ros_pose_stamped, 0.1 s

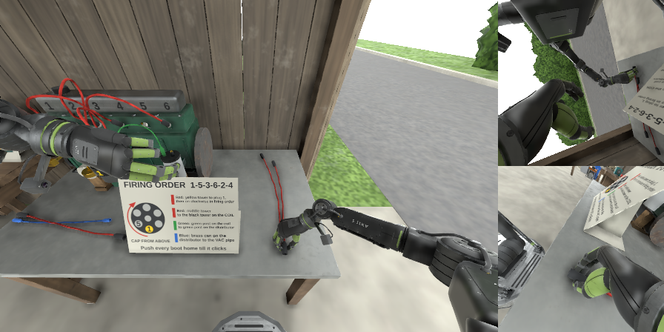R 382 -138 18, -21 6 -98, 10 99 4, 14, tips 15 32 124, 23 61 125, 6 61 125, -10 41 57, -21 41 52. L 386 189 445, 64 -58 -50, 67 74 0, 67, tips 15 -6 124, 24 -88 125, 6 -88 125, -10 -40 66, -22 -39 59. Base. Head 0 41. Camera 106 1 677, 75 0 -66, 0 -100 0
right_pose: {position: {x: 0.3823, y: -0.1381, z: 0.0177}, orientation: {x: -0.048, y: -0.993, z: -0.023, w: 0.108}}
right_gripper: {position: 0.0143}
right_thumb: {thumb_x: 0.0153, thumb_y: 0.0319, thumb_z: 0.1240}
right_index: {index_x: 0.0232, index_y: 0.0611, index_z: 0.1253}
right_middle: {middle_x: 0.0060, middle_y: 0.0613, middle_z: 0.1250}
right_ring: {ring_x: -0.0096, ring_y: 0.0409, ring_z: 0.0570}
right_little: {little_x: -0.0213, little_y: 0.0406, little_z: 0.0518}
left_pose: {position: {x: 0.3858, y: 0.1888, z: 0.4450}, orientation: {x: 0.314, y: 0.807, z: -0.179, w: 0.468}}
left_gripper: {position: 0.0671}
left_thumb: {thumb_x: 0.0151, thumb_y: -0.0058, thumb_z: 0.1244}
left_index: {index_x: 0.0237, index_y: -0.0879, index_z: 0.1253}
left_middle: {middle_x: 0.0064, middle_y: -0.0879, middle_z: 0.1254}
left_ring: {ring_x: -0.0098, ring_y: -0.0400, ring_z: 0.0658}
left_little: {little_x: -0.0216, little_y: -0.0389, little_z: 0.0594}
base: {forward: 0.0000, left: 0.0000, turn_left: 0.000}
head: {pan: 0.000, tilt: 0.720}

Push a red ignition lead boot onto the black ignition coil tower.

right_pose: {position: {x: 0.3827, y: -0.1417, z: 0.0531}, orientation: {x: -0.045, y: -0.987, z: -0.074, w: 0.133}}
right_gripper: {position: 0.0000}
right_thumb: {thumb_x: 0.0164, thumb_y: 0.0513, thumb_z: 0.1175}
right_index: {index_x: 0.0220, index_y: 0.0522, index_z: 0.1223}
right_middle: {middle_x: 0.0060, middle_y: 0.0523, middle_z: 0.1209}
right_ring: {ring_x: -0.0105, ring_y: 0.0417, ring_z: 0.0563}
right_little: {little_x: -0.0211, little_y: 0.0410, little_z: 0.0515}
left_pose: {position: {x: 0.3875, y: 0.1755, z: 0.4333}, orientation: {x: 0.317, y: 0.812, z: -0.170, w: 0.460}}
left_gripper: {position: 0.0429}
left_thumb: {thumb_x: 0.0151, thumb_y: -0.0181, thumb_z: 0.1244}
left_index: {index_x: 0.0237, index_y: -0.0745, index_z: 0.1253}
left_middle: {middle_x: 0.0064, middle_y: -0.0750, middle_z: 0.1254}
left_ring: {ring_x: -0.0099, ring_y: -0.0402, ring_z: 0.0654}
left_little: {little_x: -0.0214, little_y: -0.0389, little_z: 0.0594}
base: {forward: 0.0000, left: -0.0001, turn_left: 0.000}
